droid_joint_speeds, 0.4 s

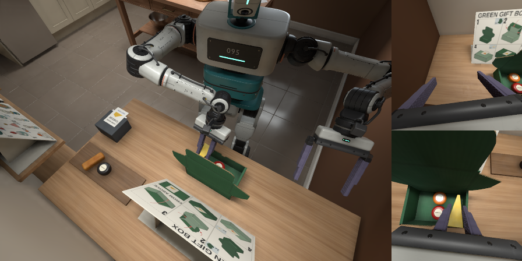R joints 101 8 -105 102 78 -83 110, 459 -5 113, 35 -12 -93, -26 -96 2, 33. L joints 48 88 -32 126 73 -72 39, 484 385 245, 64 0 -77, 0 -100 0, 128. Torso joints 389. Base. Camera 791 117 850, -49 -22 -84, -36 93 -3

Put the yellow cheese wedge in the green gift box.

[-0.15, -0.73, 0.10, -0.96, 0.03, 0.00, -0.31, 0.79, 0.00, 0.00, 0.00, 0.00, 0.00, 0.00, 0.00, 0.00, 0.000, 0.000, 0.000, 0.000]
